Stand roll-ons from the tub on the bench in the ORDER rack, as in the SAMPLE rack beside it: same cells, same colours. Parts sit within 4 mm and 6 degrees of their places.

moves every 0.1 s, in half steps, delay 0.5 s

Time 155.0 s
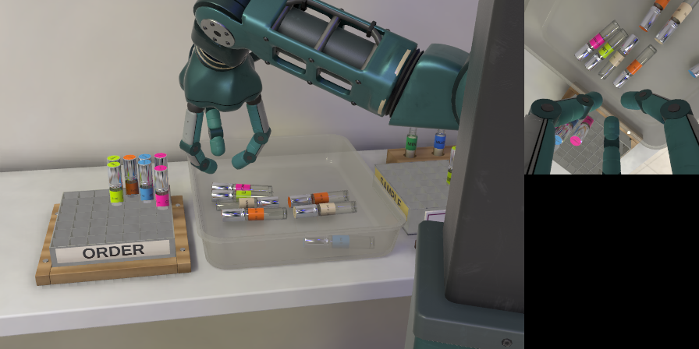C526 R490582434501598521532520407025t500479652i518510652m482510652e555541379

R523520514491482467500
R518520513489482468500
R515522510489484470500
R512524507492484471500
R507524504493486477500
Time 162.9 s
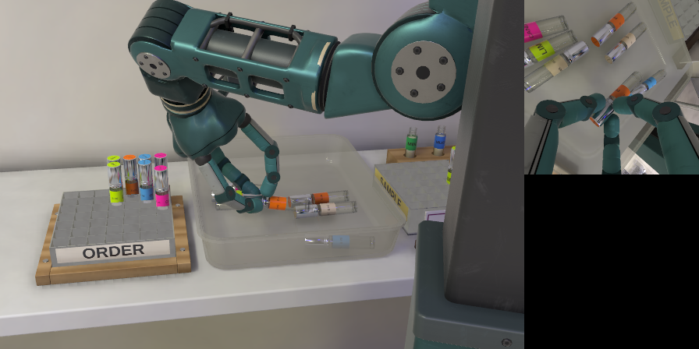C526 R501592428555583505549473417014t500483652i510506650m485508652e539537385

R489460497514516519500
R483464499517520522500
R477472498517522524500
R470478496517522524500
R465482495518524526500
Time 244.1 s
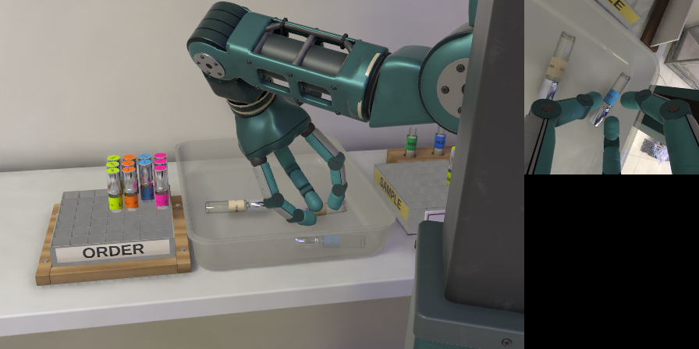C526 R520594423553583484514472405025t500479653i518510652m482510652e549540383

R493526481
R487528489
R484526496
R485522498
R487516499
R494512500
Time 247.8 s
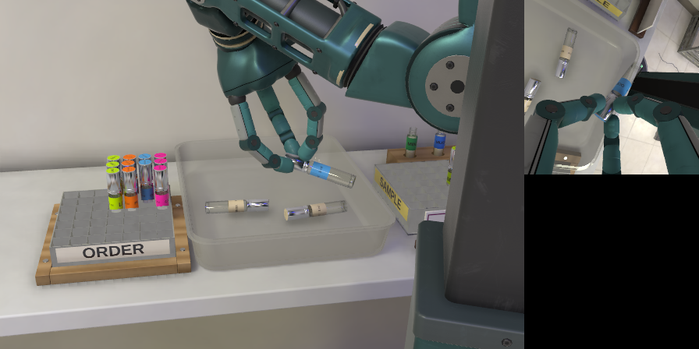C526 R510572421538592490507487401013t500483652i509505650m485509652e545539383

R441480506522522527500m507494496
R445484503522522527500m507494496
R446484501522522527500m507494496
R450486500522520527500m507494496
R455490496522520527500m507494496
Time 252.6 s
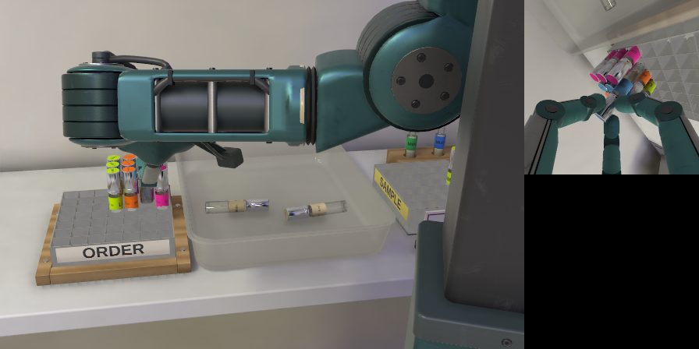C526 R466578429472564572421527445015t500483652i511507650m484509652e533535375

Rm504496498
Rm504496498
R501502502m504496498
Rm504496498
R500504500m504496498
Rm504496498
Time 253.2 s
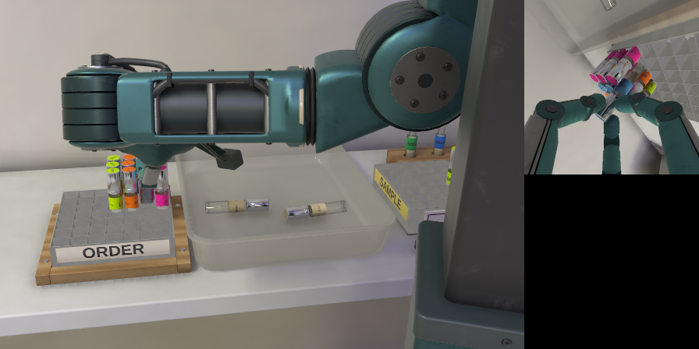C526 R466579429472564572421527445015t500483652i511507650m484509652e533535375

R501504498m504496498
R502504499m504496498
Rm504496498
Rt500504498m504496498
Rt500505498i499499500m505495498
Ri498499499m506495497
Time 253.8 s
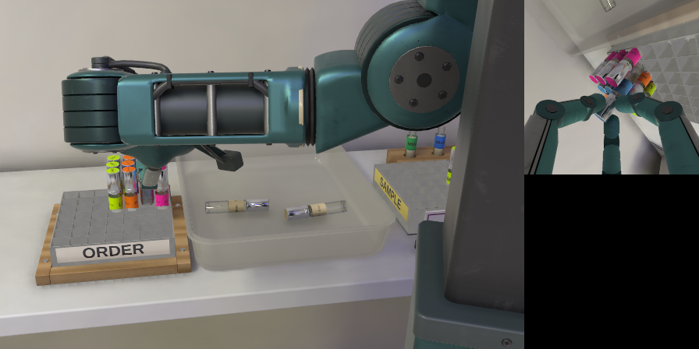C526 R466579429472564572421527445015t500483652i511507650m484509652e533535375

Rt500506498i497498499m507494497
R500498500t500506497i497498498m507493496
R500496500m507493496
R500494500t500505498i499500500m506494497
R500494500t500504498i502501501m505495497
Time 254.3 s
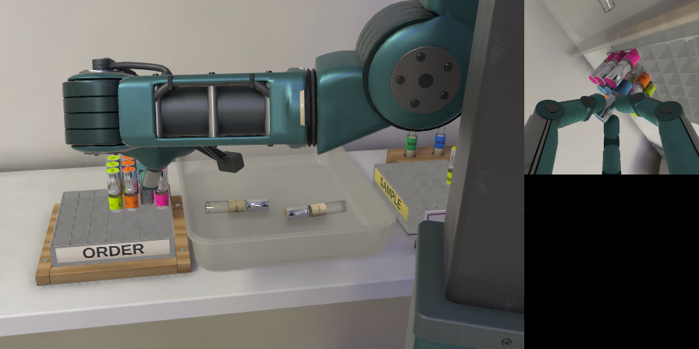C526 R466579429472564572421527445015t500484652i511506650m484509652e533535375

R500496500m505495497
Ri503502502m504495498
Rt500504499i501501501m503496498
Rm503496498
Rm504496498
Rm504496498
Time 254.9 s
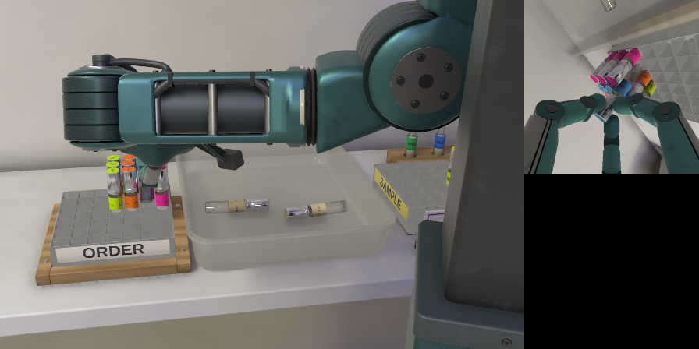C526 R466579429472564572421527445013t500484652i510506650m485509652e533535375

R500500500499500498500m504496498
R498498501499504496500m504496498
R498498501498506494500m504496498
R498500501t500503498m504496498
R498504501499502496500m504496498
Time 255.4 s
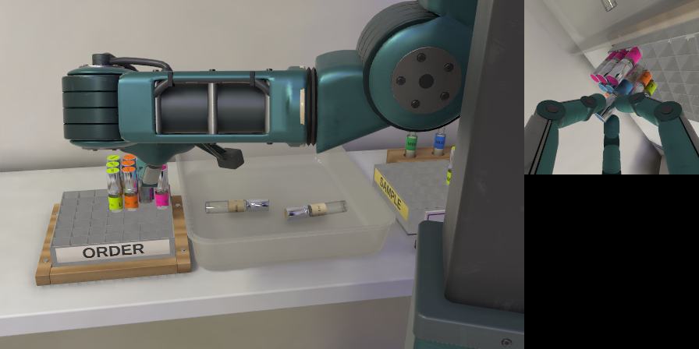C526 R466579429472564572421527445015t500484652i512507651m484509652e533535375

Rm504496498
Rm504496498
Rm504496498
Rm504496498
Rm504496498
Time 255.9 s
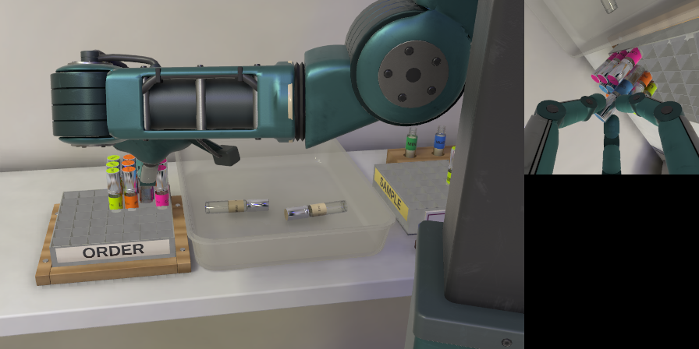C526 R465579429476565572420529447015t500484652i512507651m484509652e530534375

R501500498m504496498
Rm504496498
Rm504496498
R500502500
hold
R500504500
R500504500
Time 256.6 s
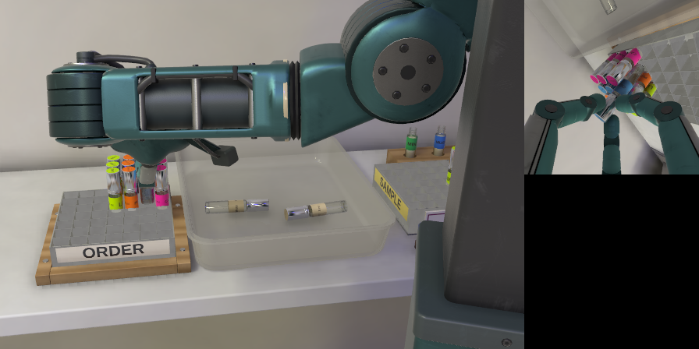C526 R465579429477566572420530447015t500483652i512507651m484509652e530534375

hold
hold
R502500499i499499499m505496497
R500498500t500505499i498499499m506495497
R500494500t500504499i499500500m505496498
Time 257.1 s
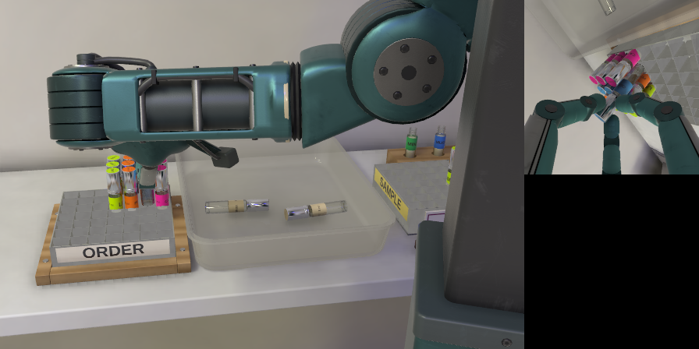C526 R465579428477566572420530447015t500483652i512507651m484509652e530534375

R500492500i501500500m504497498
Rm504496498
R501500502m504496498
Rm504496498
hold
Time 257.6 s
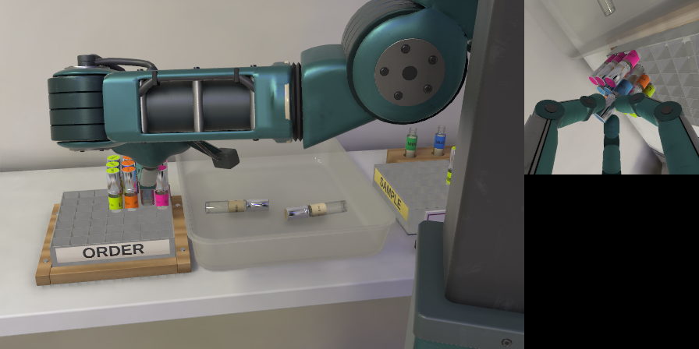C526 R466579428477566572421530447014t500483652i511506650m485509652e530534375

hold
hold
hold
R501500502
R501502502
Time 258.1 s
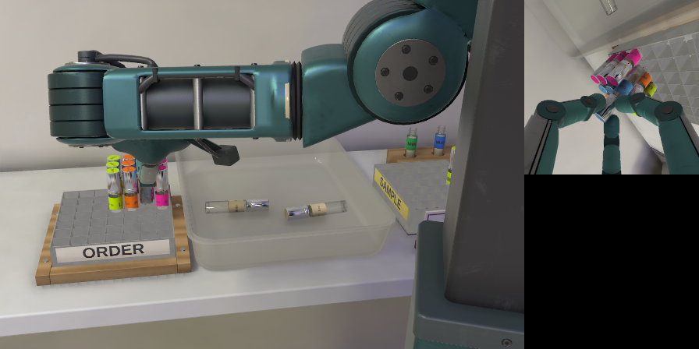C526 R466579429477566572421530447015t500484652i512507650m485509652e530534375

R500504500m504496498
R500504500m504496498
R500504500m504497498
R502504499
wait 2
Rt500504498i499500500m504496498
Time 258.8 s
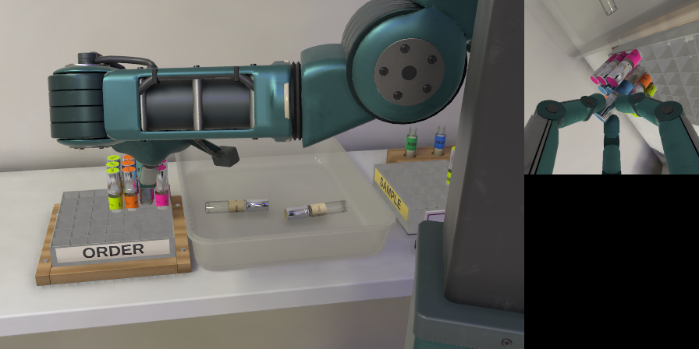C526 R466579429477566572421530447015t500484652i512507650m485509652e530534375

Ri498499499m505495497
Rt500506498i497498499m506495497
R500500500t500506497i497498498m507494496
R499496498m507494496
R500494500m507494496
R501492502t500504498i502501501m505495498
R501496502m504495498
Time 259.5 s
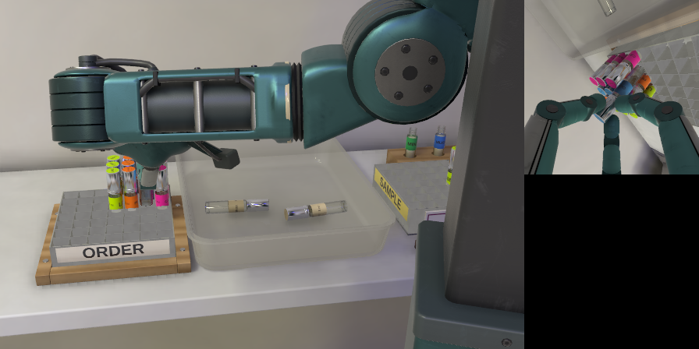C526 R466579429477566572420530447014t500484652i511506650m485509652e530534375

Rm505495498
R500500500t500503499m504496498
Rm504496498
Rm504496498
Rm504496498
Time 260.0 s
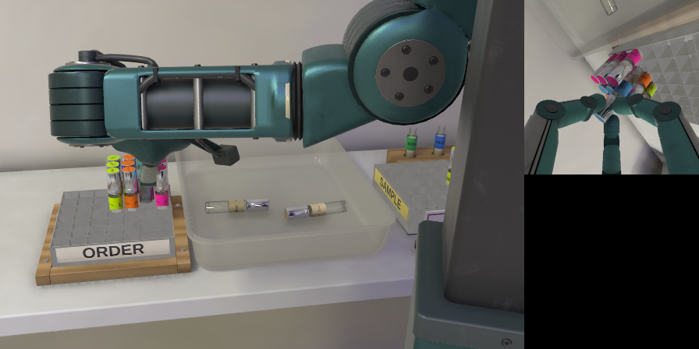C526 R466578429477566572421530447013t500484652i510506649m485509652e530534375

Rm504496498
Rm504496498
R502500501m504496498
R502502501m504496498
R502504499m504496498
R500504500m504496498
R500504500m504496498
R500504500m504496498
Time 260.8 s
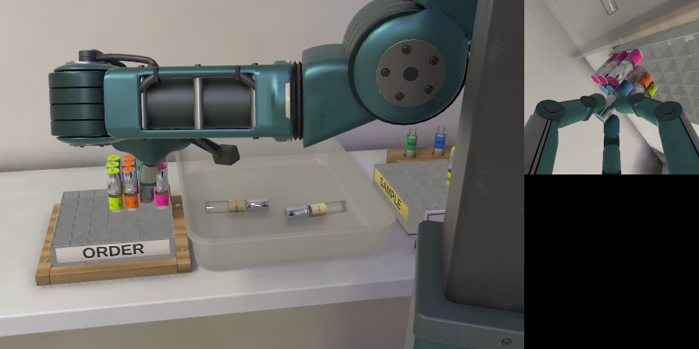C526 R466578429477566572421530447015t500483652i511506650m485509652e530534375

R499504498m504496498
Rm504496498
R500502500m504496498
Rm504496498
Rm504496498
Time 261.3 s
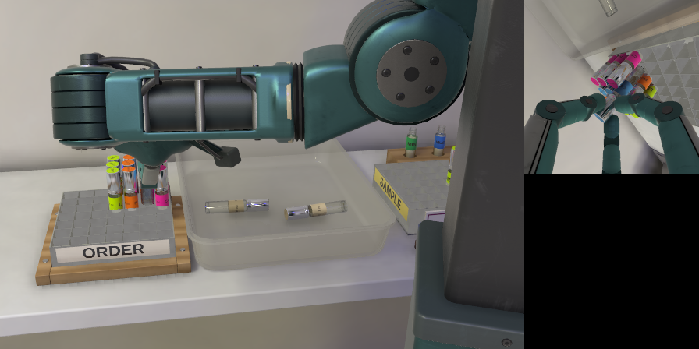C526 R466579429477566572421530447015t500483652i511506650m485509652e530534375

Rm503497499
R500506500m503497499
R500514500m503497498
R500518500m504496498
R500516500t500502499m503497498
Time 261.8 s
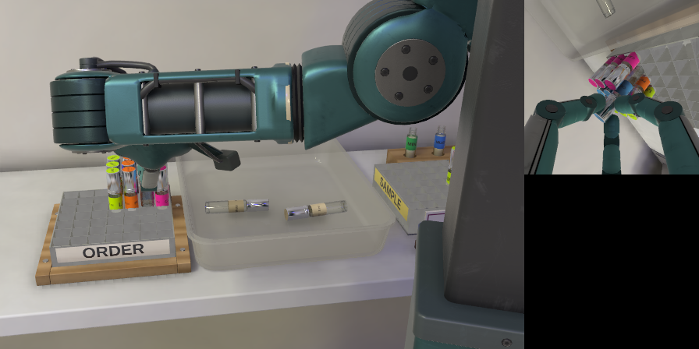C526 R466580429477566572421530447015t500483652i511506650m485509652e530534375

Rt500501500m501499500
R500502500t500499500m499500500
Rt500499500i501501500m499501500
Rt500498500i502501500m498501500
Rt500498500i503502500m498501500
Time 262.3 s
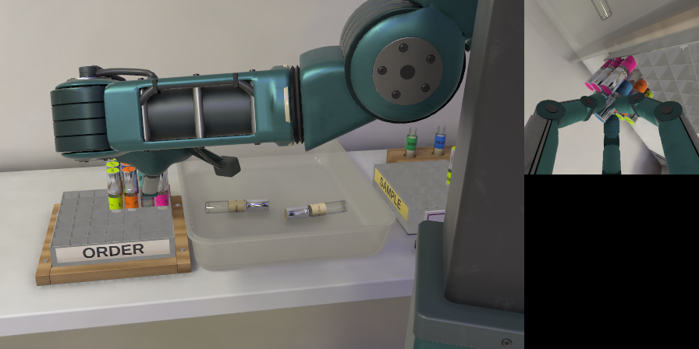C526 R466583429477566572420530447015t500484652i511506650m484509653e529534375

Rt500494500i506504501m495503500
Ri507504502
Ri506503502m497502500
Ri504502502
Rt500499500
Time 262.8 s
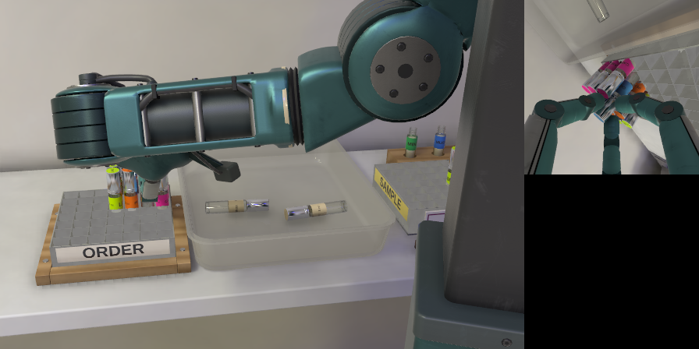C526 R466583429477566572420530447019t500481652i512507650m482510653e529534375

Ri502501500
hold
hold
hold
R502494493
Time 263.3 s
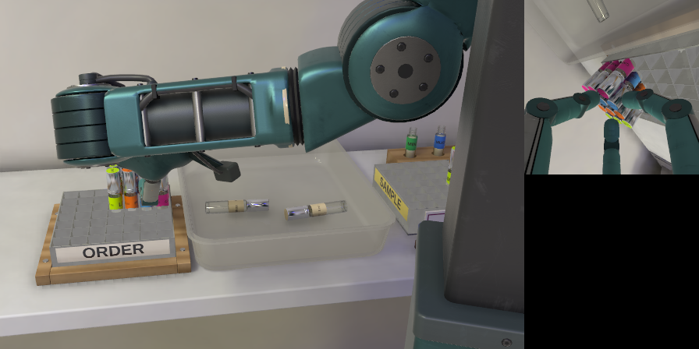C526 R466583429477566572420530447033t500475652i521512652m478513653e529534375

R502486487
R504474478
R501462475t500497500i503501500m498501499
R489444484t500492500i507504500m493504499
R473426501t500487500i512507500m489507500
R466420514t500484500i515508500m486508500
R468428518t500485500i514508500m486508500
R473438516t500490500
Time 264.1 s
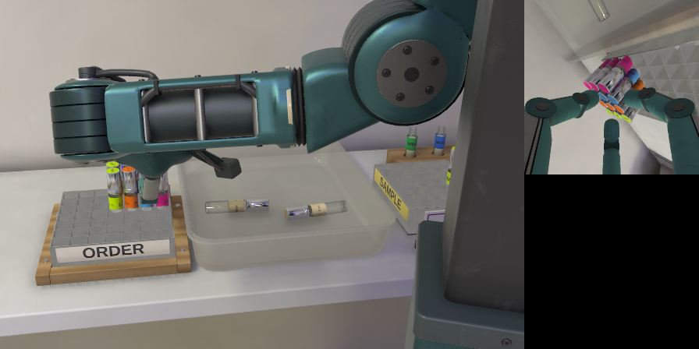C526 R467580426477566572421530447034t500475652i521512652m478513653e531535374

R482450509
R491472505
R498490501
hold
R500500500
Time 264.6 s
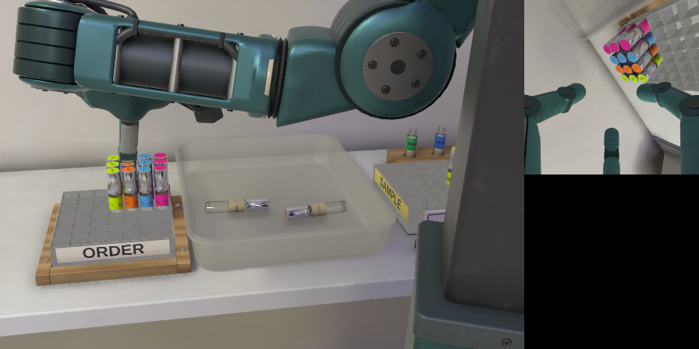C526 R461564426477566571421530447069t500457653i537521652m464521652e526532374

hold
hold
hold
hold
hold
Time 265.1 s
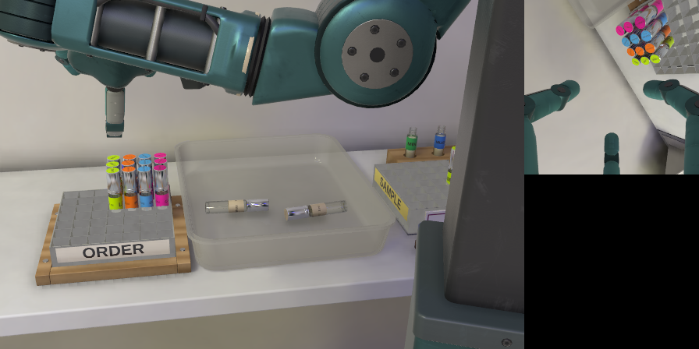C526 R458557428477566572421530447079t500452653i541524652m459524652e524531375

hold
hold
hold
hold
hold
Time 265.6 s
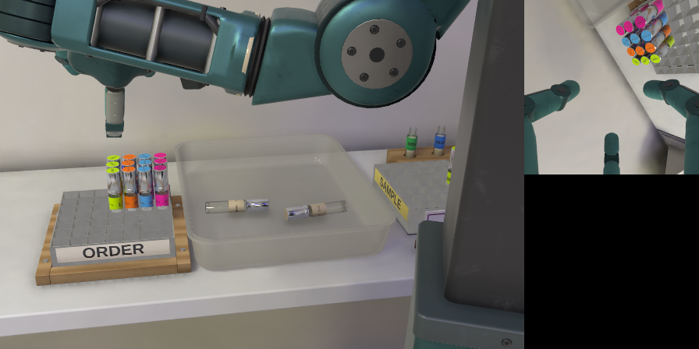C526 R458557428477566572421530447079t500452653i541524652m459524652e523530375

done
